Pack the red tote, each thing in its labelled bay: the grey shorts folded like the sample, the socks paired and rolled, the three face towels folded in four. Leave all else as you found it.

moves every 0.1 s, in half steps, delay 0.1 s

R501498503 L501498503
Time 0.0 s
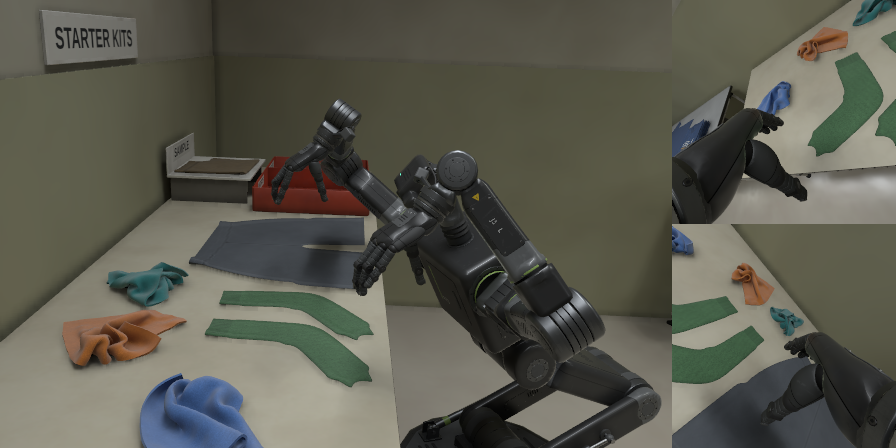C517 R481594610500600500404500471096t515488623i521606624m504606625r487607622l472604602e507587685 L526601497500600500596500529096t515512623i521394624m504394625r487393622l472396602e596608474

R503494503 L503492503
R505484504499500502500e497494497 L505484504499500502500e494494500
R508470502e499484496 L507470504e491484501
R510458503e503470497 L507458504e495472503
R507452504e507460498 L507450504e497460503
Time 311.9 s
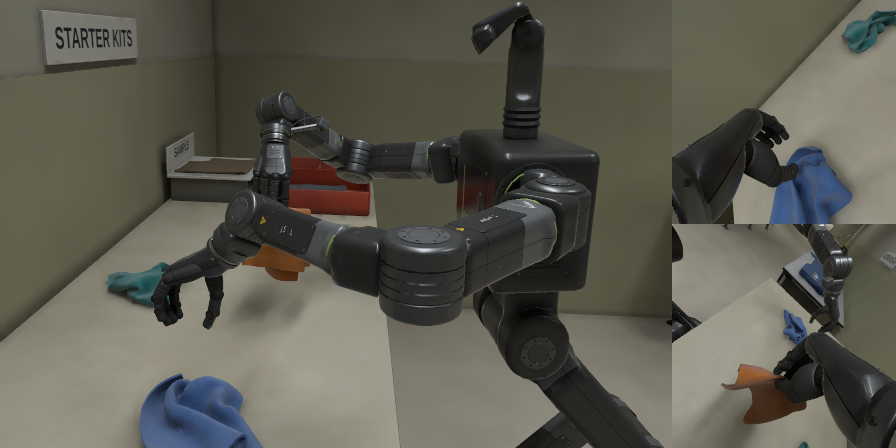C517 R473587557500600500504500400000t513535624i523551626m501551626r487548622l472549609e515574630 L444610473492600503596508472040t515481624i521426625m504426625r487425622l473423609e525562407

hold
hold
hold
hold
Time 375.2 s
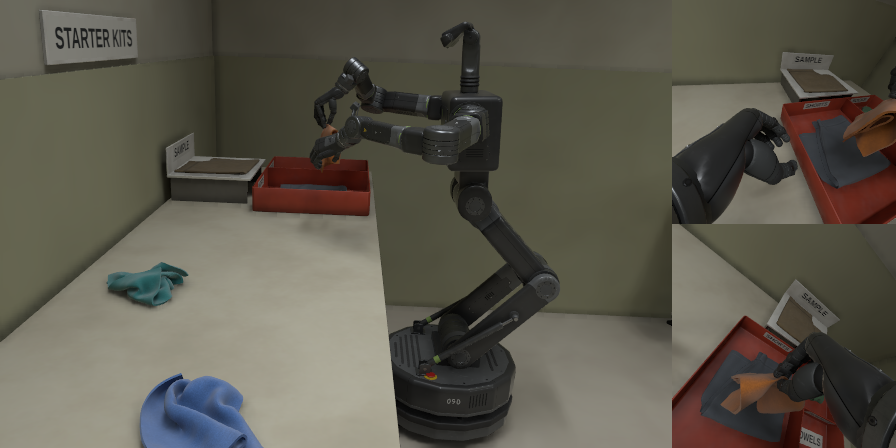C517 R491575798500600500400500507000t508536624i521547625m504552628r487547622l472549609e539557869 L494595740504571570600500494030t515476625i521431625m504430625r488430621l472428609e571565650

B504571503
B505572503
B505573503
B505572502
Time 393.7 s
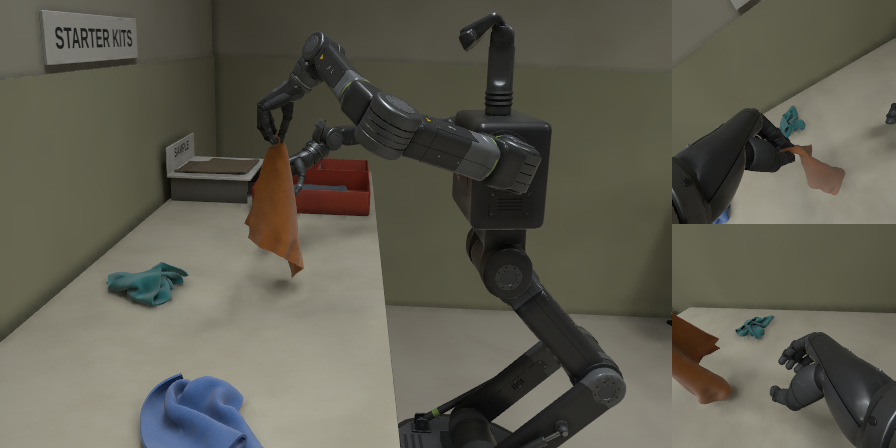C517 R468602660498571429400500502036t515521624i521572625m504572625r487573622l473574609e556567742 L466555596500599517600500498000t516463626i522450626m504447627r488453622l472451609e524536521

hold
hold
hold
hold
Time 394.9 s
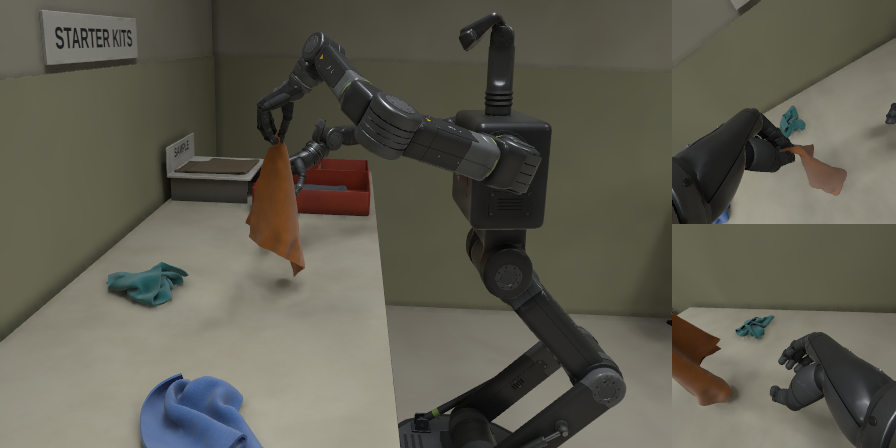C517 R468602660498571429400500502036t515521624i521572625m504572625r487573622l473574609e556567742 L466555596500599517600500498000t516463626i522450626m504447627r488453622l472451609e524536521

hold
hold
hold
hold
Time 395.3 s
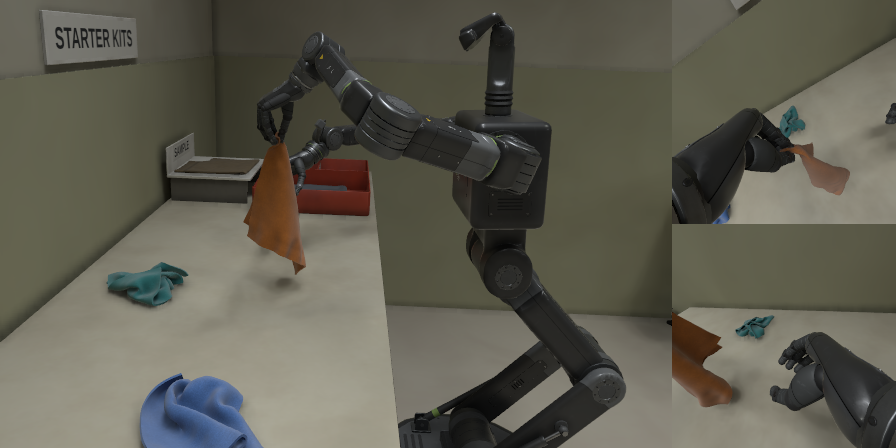C517 R468602660498571429400500502036t515521624i521572625m504572625r487573622l473574609e556567742 L466555596500599517600500498000t516463626i522450626m504447627r488453622l472451609e524536521

hold
hold
hold
hold
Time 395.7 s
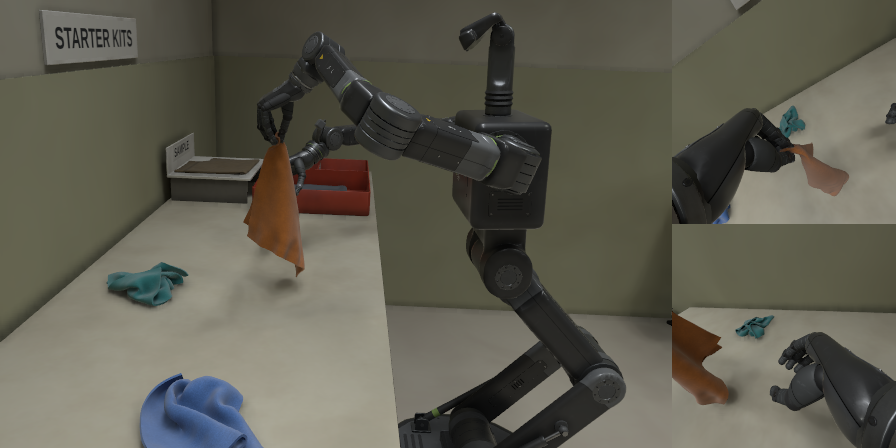C517 R468602660498571429400500502036t515521624i521572625m504572625r487573622l473574609e556567742 L466555596500599517600500498000t516463626i522450626m504447627r488453622l472451609e524536521

hold
hold
hold
hold
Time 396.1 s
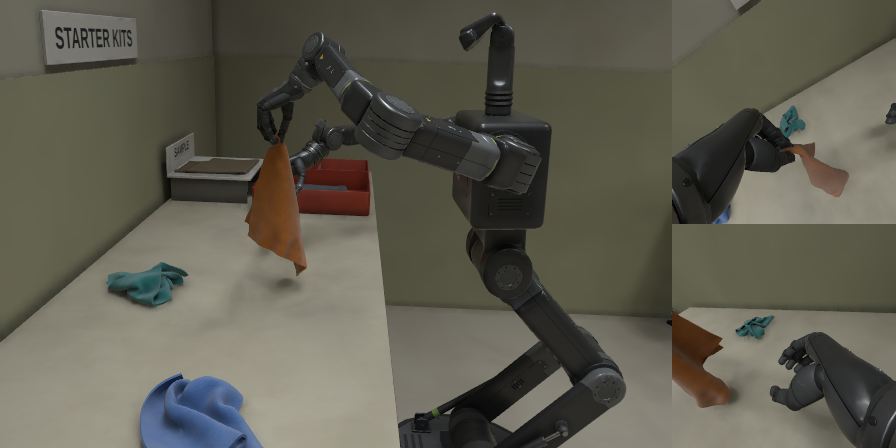C517 R468602660498571429400500502036t515521624i521572625m504572625r487573622l473574609e556567742 L466555596500599517600500498000t516463626i522450626m504447627r488453622l472451609e524536521

hold
hold
hold
hold
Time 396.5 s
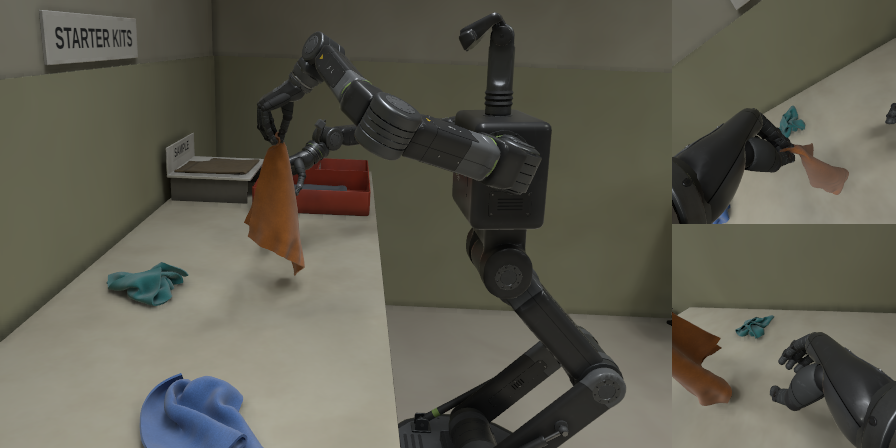C517 R468602660498571429400500502036t515521624i521572625m504572625r487573622l473574609e556567742 L466555596500599517600500498000t516463626i522450626m504447627r488453622l472451609e524536521

hold
hold
hold
hold
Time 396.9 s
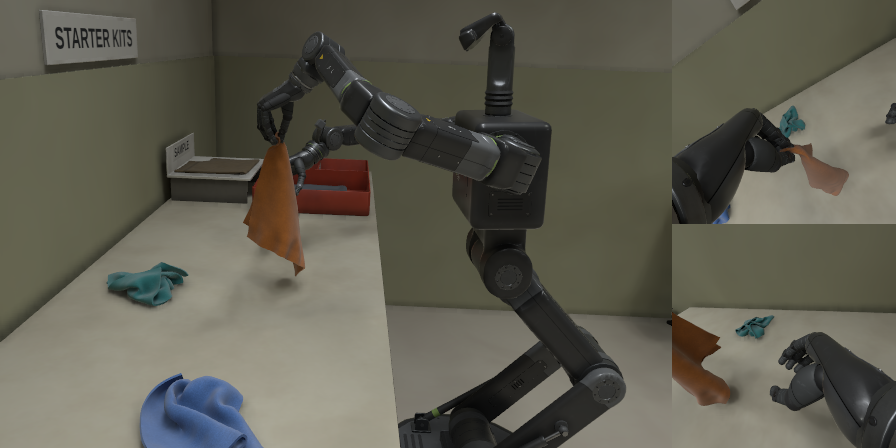C517 R468602660498571429400500502036t515521624i521572625m504572625r487573622l473574609e556567742 L466555596500599517600500498000t516463626i522450626m504447627r488453622l472451609e524536521

hold
hold
hold
hold
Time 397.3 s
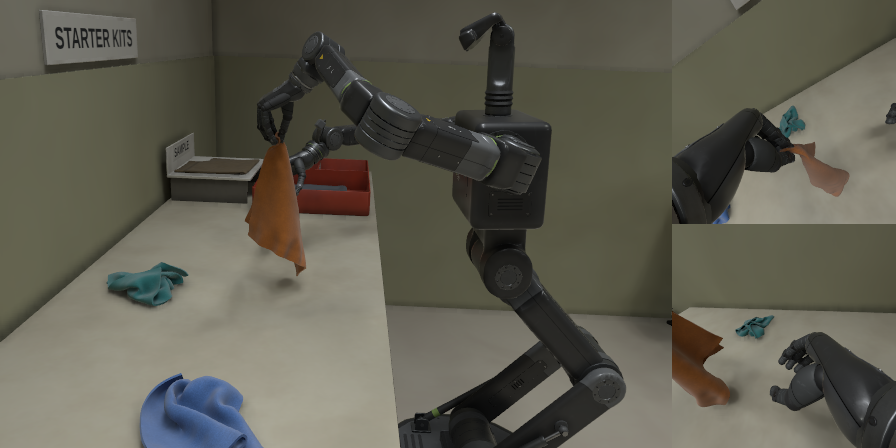C517 R468602660498571429400500502036t515521624i521572625m504572625r487573622l473574609e556567742 L466555596500599517600500498000t516463626i522450626m504447627r488453622l472451609e524536521

hold
hold
hold
hold
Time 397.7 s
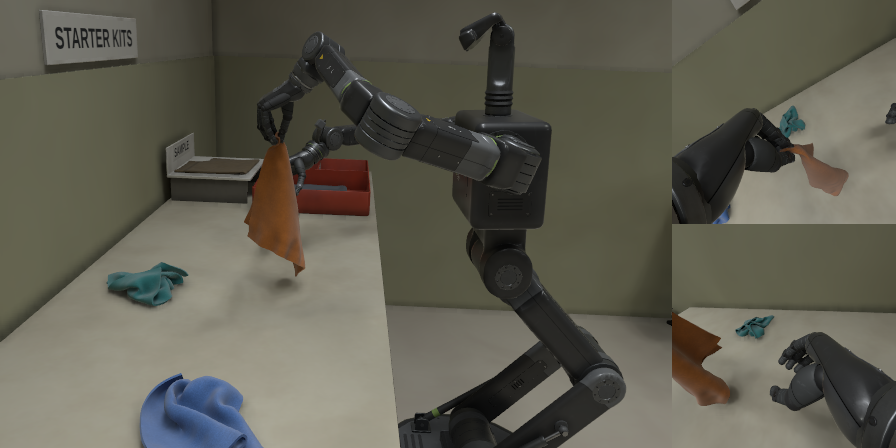C517 R468602660498571429400500502036t515521624i521572625m504572625r487573622l473574609e556567742 L466555596500599517600500498000t516463626i522450626m504447627r488453622l472451609e524536521

hold
hold
hold
hold
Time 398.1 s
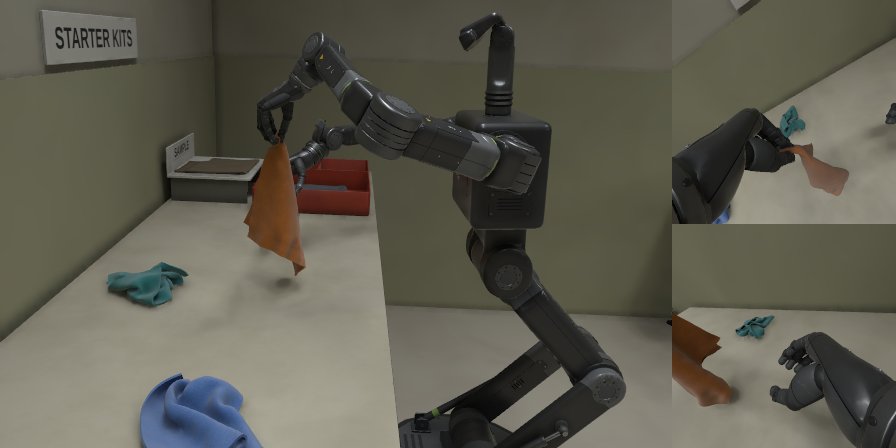C517 R468602660498571429400500502036t515521624i521572625m504572625r487573622l473574609e556567742 L466555596500599517600500498000t516463626i522450626m504447627r488453622l472451609e524536521

hold
hold
hold
hold
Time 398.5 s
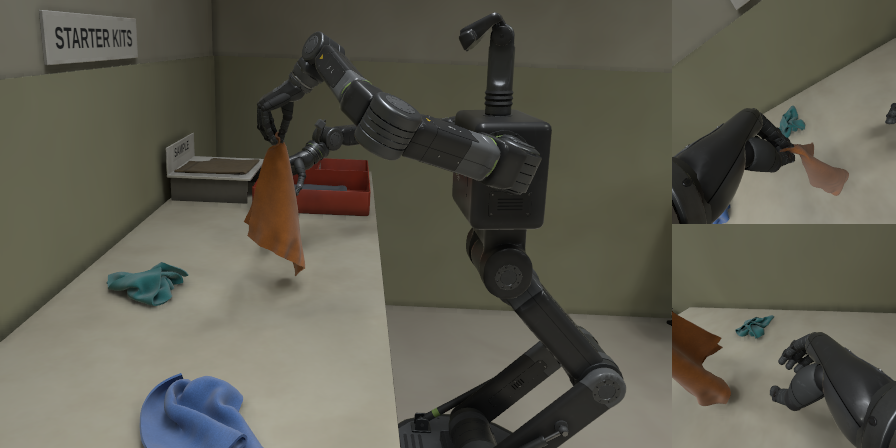C517 R468602660498571429400500502036t515521624i521572625m504572625r487573622l473574609e556567742 L466555596500599517600500498000t516463626i522450626m504447627r488453622l472451609e524536521

hold
hold
hold
hold
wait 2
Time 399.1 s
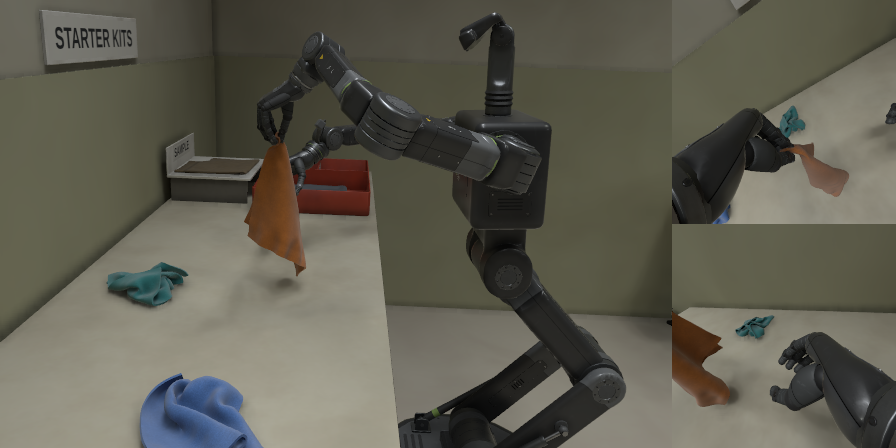C517 R468602660498571429400500502036t515521624i521572625m504572625r487573622l473574609e556567742 L466555596500599517600500498000t516463626i522450626m504447627r488453622l472451609e524536521

hold
hold
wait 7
R501498496498500499500t500505500i500496500m500495500r500495500l500496500 L503498497500502500500
R501498492 L503498497500504500500
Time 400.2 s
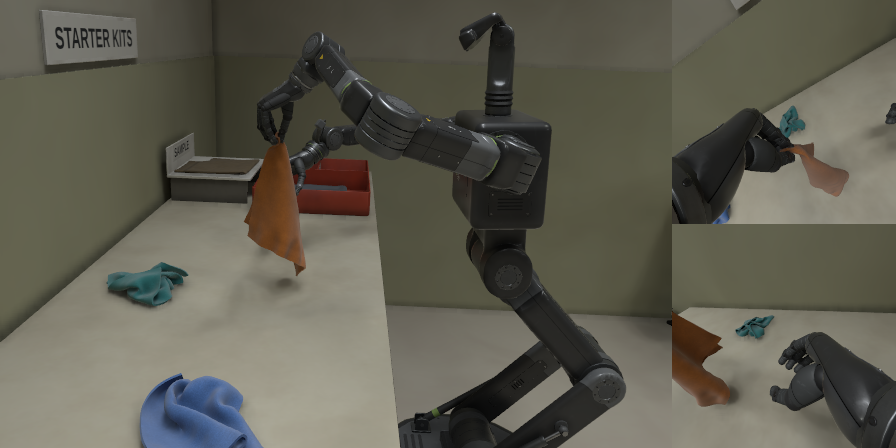C517 R468602660498571429400500502035t515522624i521572625m504572625r487573622l473574610e556567742 L466555596500599517600500498000t516463626i522450626m504447627r488453622l472451609e524536521

R497496489496498501500i500496500 L505496497500508500500
R499496485t500505499m500499500e489496494 L505496497500510500500
R497496482496496501500t499500500 L505498497500512500500
R499496479494496500500t500504499i500498500m500499500 L505500497500512500500
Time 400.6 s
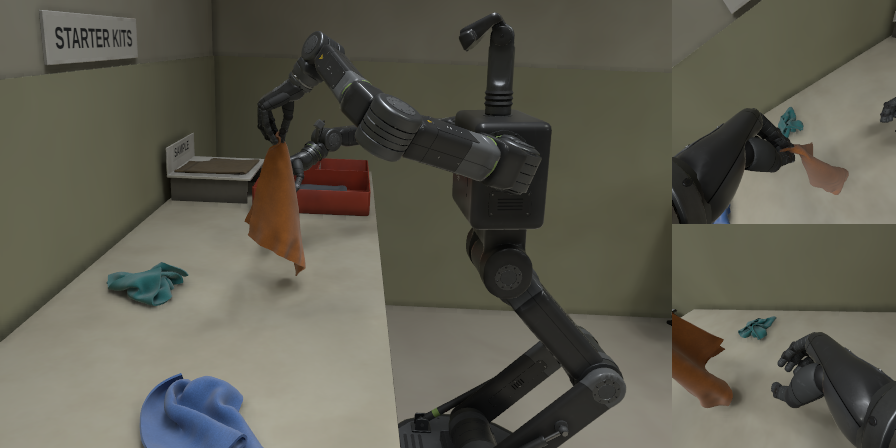C517 R467602659499569428400500502026t515527624i521567625m504567625r487568622l473571610e555568742 L467554596501599517600500494000t516463626i522450626m504448627r488453622l472451609e524537520

R495494477492496499500t500498500i500500501m499500500 L505498497501516498500
R496494473492496499500m500501500 L505498497500518500500
R494494473492496499500t500498501i500501500m500501500 L505496497502520501500
R495494471492494499500 L507498498502520501500
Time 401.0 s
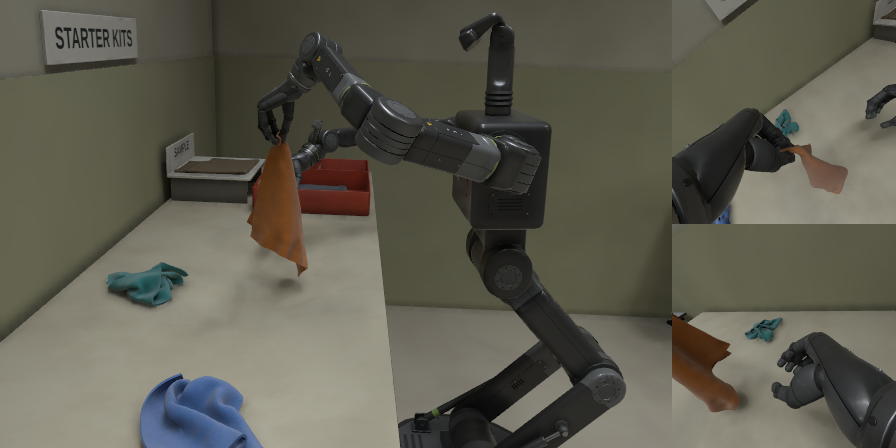C517 R466601654502565424400501498026t515527624i521567626m504568625r487568622l473570610e552568740 L467555596503599517598500482000t516463626i522450626m504448627r488453622l472451609e524538519

R493496470490494499500 L507498498500520500500
R495494469490494499500 L507498498500520500500
R495496471490496499500 L506498500500520500500
R495494471491496501500 L504498499500520500500
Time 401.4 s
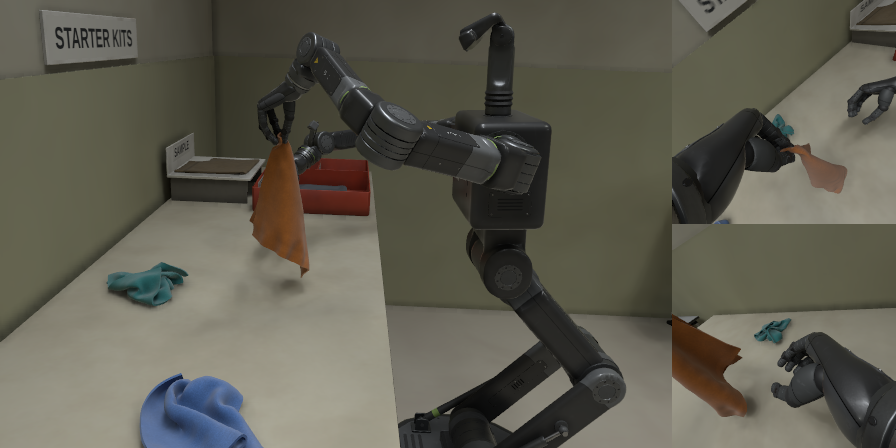C517 R465601649505561421400501495026t515527624i521567625m504568625r487568622l473570610e549570738 L468555596505599516596500471000t516463626i522450626m504448627r488453622l472451609e524540518

R495496471491496501500 L506498500500520500500
R493494470492494499500 L507496498502520501500e501502496
R493494470490494499500 L507496498502520501500
R495494471490494499500 L505498497500520500500
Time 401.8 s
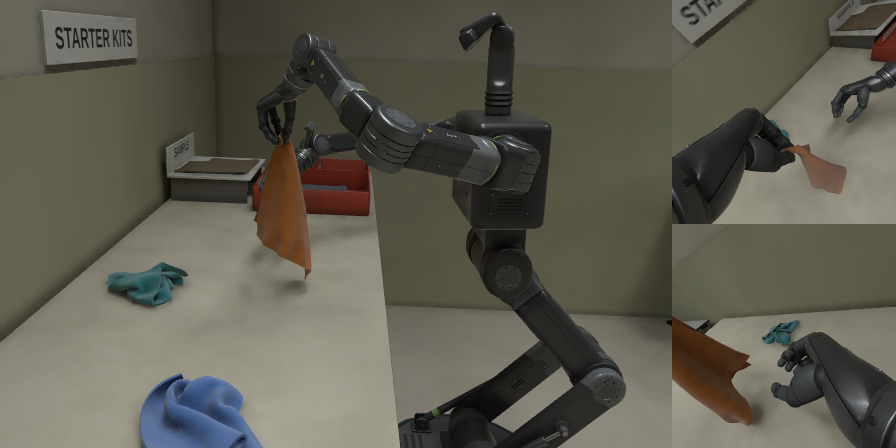C517 R464600643508556417400501491026t515527624i521567625m504568625r487568622l473570610e546573735 L469555596507598516590500457000t516463626i522450626m504448627r488453622l472451609e524542517

R495496471490496499500 L505500497500520500500
R495494471492496499500 L506498500500520500500
R495496471491496501500 L507496498500520500500
R495496471491494501500 L507496498500520500500
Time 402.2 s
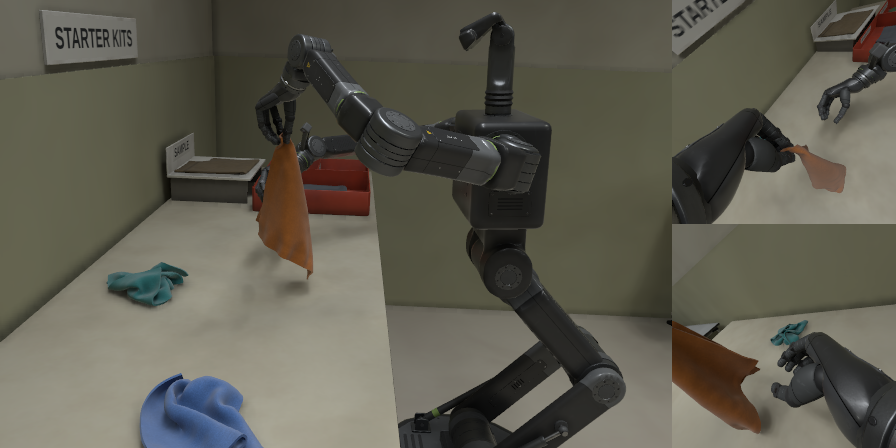C517 R462599637511550414401501488026t515527624i521567625m504568625r487568622l473570610e542576732 L470555596509598515584500446000t516463626i522450626m504448627r488453622l472451609e524543517

R495496471490494499500 L507498498500520500500
R494494473490496499500 L506498500500518500500
R496494473492496499500 L506500500500516500500
R497496478494496500500e486508485 L506498500500516500500
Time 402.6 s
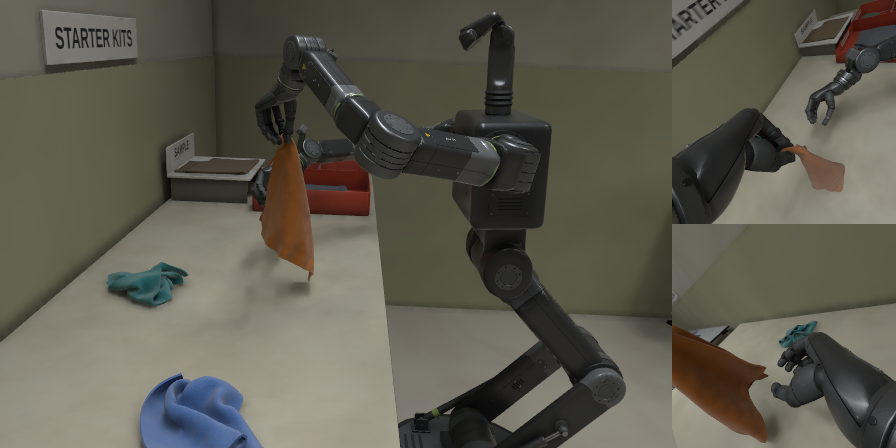C517 R461599632514545412401501485026t515527624i521567625m504568625r487568622l473570610e540579728 L470555596511598513576500436000t516463626i522450626m504448627r488453621l472451609e523544517

R498496480494496500500 L506498500500514500500
R499496485 L504496499500512500500
R500496487496498501500 L504496501500508500500
R499496491 L504498499500506500500
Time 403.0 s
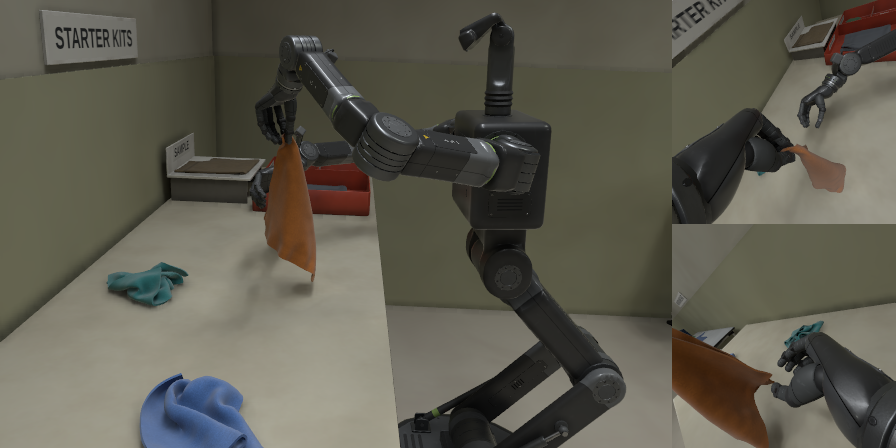C517 R460598629516542411402500482026t515527624i521567625m504568625r487568622l473570610e538581726 L471555596512599512570500429000t516463626i522450626m504448627r488453622l472451609e523545518

hold
R501498498 L503498499
hold
hold
hold
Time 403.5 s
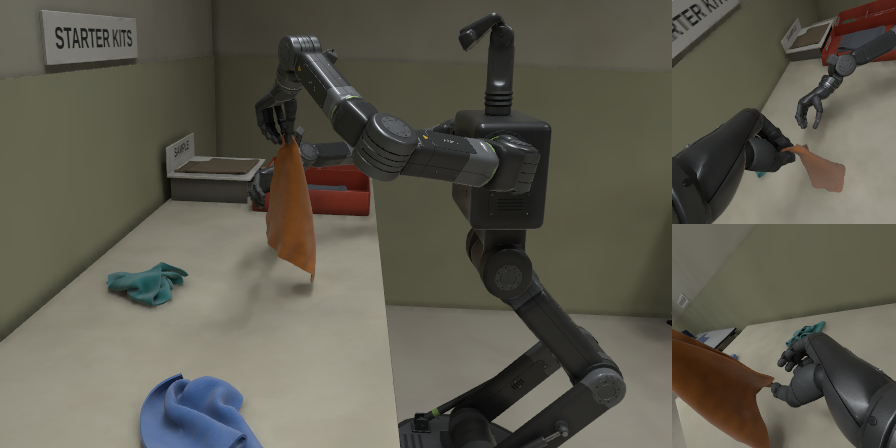C517 R460598628517541410402500482026t515527624i521567625m504568625r487568622l473570610e537582725 L471555596513598512569500428000t516463626i522450626m504448627r488453622l472451609e523545518

hold
R504498501 L502498501
hold
hold
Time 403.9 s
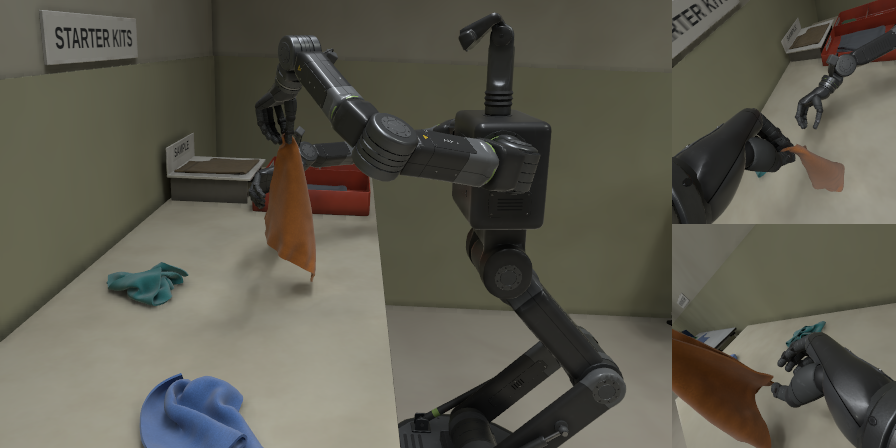C517 R460598628517541410402500482026t515527624i521567625m504568625r487568622l473570610e537582725 L471555596513598512569500428000t516463626i522450626m504448627r488453622l472451609e522545518

hold
hold
hold
hold
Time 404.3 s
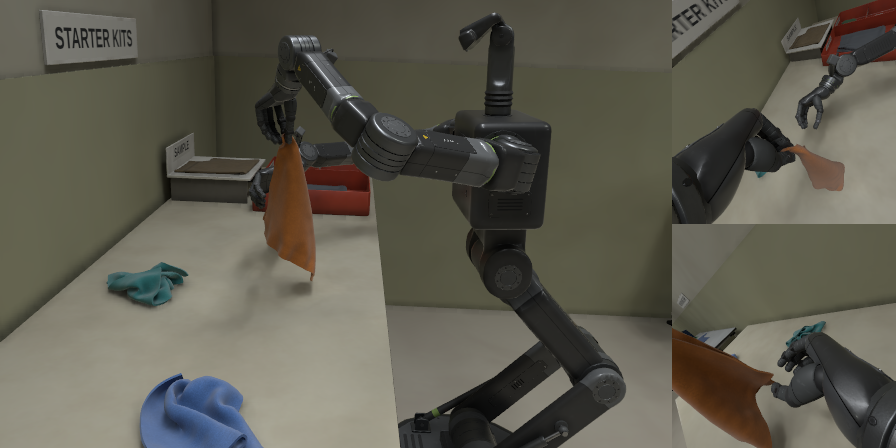C517 R460598628517541410402500482026t515527624i521567625m504568625r487568622l473570610e537582725 L471555596513598512569500428000t516463626i522450626m504448627r488453622l472451609e522545518

hold
hold
hold
hold
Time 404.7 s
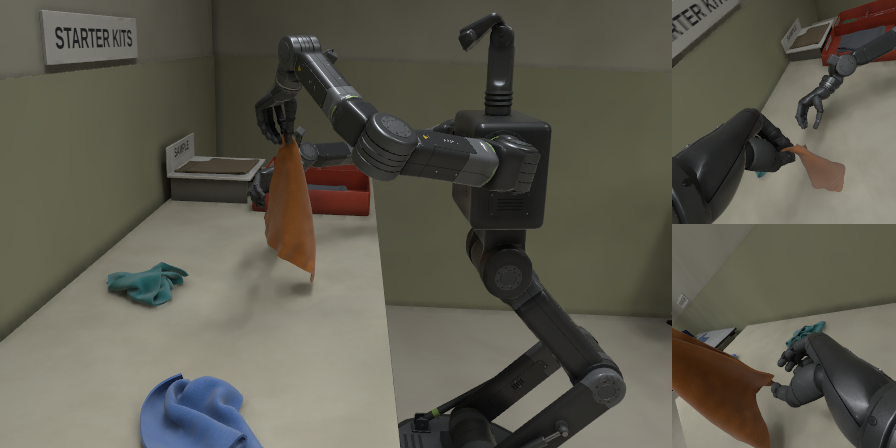C517 R460598628517541410402500482026t515527624i521567625m504568625r487568622l473570610e537582725 L471555596513598512569500428000t516463626i522450626m504448627r488453622l472451609e522545518

hold
hold
hold
hold
hold
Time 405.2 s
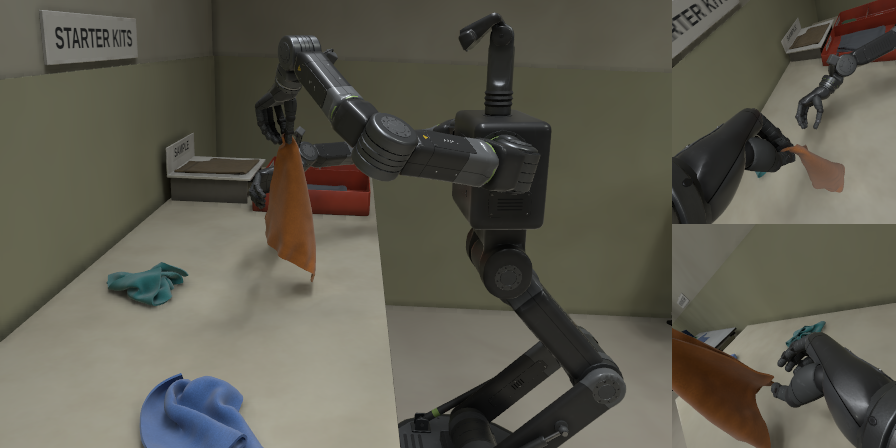C517 R460598628517541410402500482026t515527624i521567625m504568625r487568622l473570610e537582725 L471555596513598512569500428000t516463626i522450626m504448627r488453622l472451609e522545518

hold
hold
hold
hold
hold
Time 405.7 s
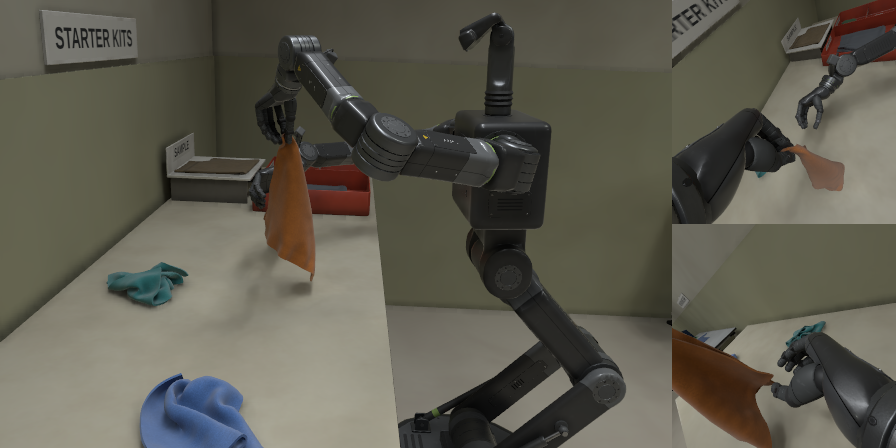C517 R460598628517541410402500482026t515527624i521567625m504568625r487568622l473570610e537582725 L471555596513598512569500428000t516463626i522450626m504448627r488453622l472451609e522545518

hold
hold
hold
hold
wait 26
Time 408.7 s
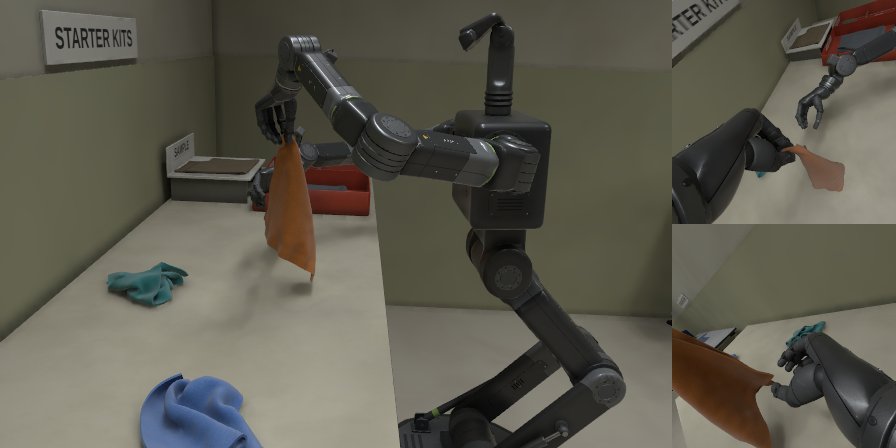C517 R460598628517541410402500482026t515527624i521567625m504568625r487568622l473570610e537582725 L471555596513598512569500428000t516463626i522450626m504448627r488453622l472451609e522545518

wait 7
Rt500501500i500499500r500499500
R499498496500498500500t500502500r500497500l500496500
R496498492t500507498i500497499m500498499
R494500487500494500500t500502500i500498500m500498500l500498500
R493502483500494500500t500503499i500498500m500499500l500499500
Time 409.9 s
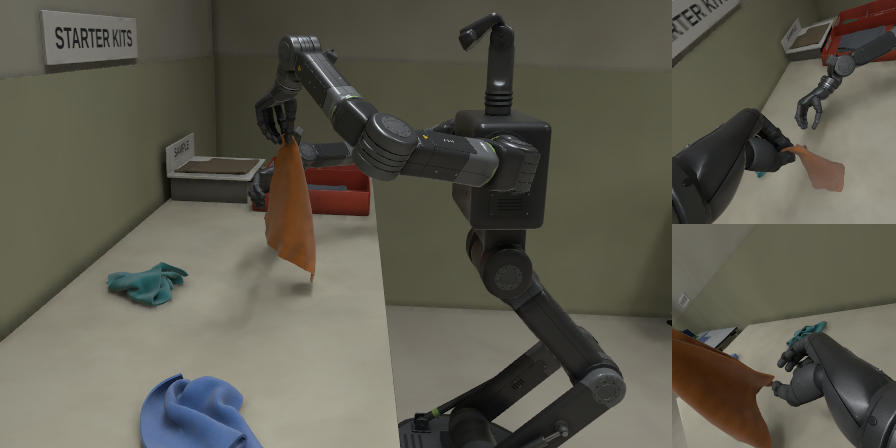C517 R460598627518541410402500481020t515531624i521565625m504567625r487565622l473567610e537582724 L471555596513598512569500428000t516463626i522450626m504448627r488453622l472451609e522545518

R491504476500490500500t501509498i500495499m500498500
R490506474500490500500t500499500i500499500
R491506470500488500500t500501500i500499500m500499500
R493506470500488500500t499494502i500502501
